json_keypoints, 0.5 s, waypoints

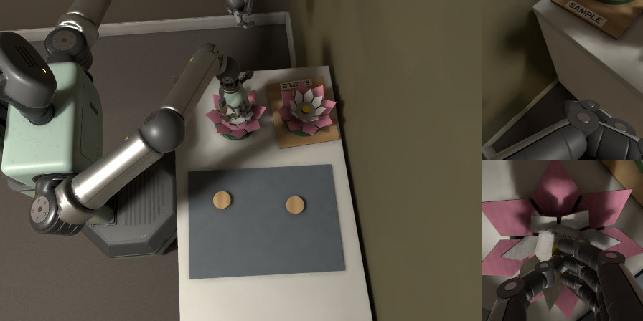R 544 133 85, 8 -7 -99, 72 -68 11, 0, tips 0 -7 145, 23 4 146, 0 7 148, -23 3 146. L 639 463 109, 50 -41 -76, -73 -67 -13, 0, tips 0 8 133, 23 39 43, 0 15 56, -23 40 39. Base. Camera 518 -446 1291, 2 31 -95, 100 -9 0
{"right": {"points": [534.1, 141.1, 204.5, 536.8, 139.9, 84.1, 551.3, 126.2, 86.3], "thumb": [0.0, -7.2, 144.6], "index": [23.0, 3.6, 145.7], "middle": [0.0, 6.9, 147.6], "ring": [-23.0, 3.0, 145.8]}, "left": {"points": [579.2, 511.5, 200.5, 631.8, 456.0, 107.5, 646.5, 469.3, 110.0], "thumb": [0.0, 7.9, 133.4], "index": [23.0, 39.5, 43.5], "middle": [0.0, 15.0, 55.8], "ring": [-23.0, 39.9, 39.3]}, "base": [0.0, 0.0, 0.000]}

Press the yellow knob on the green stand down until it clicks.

{"right": {"points": [534.5, 140.9, 193.1, 537.3, 139.6, 72.7, 551.7, 125.9, 74.9], "thumb": [0.0, 5.5, 138.6], "index": [23.0, -1.3, 143.7], "middle": [0.0, -3.3, 143.5], "ring": [-23.0, -1.7, 143.8]}, "left": {"points": [579.0, 511.5, 200.7, 631.6, 456.0, 107.7, 646.3, 469.3, 110.2], "thumb": [0.0, 3.2, 132.5], "index": [23.0, 11.6, 22.0], "middle": [0.0, -1.9, 24.3], "ring": [-23.0, 5.2, 19.4]}}
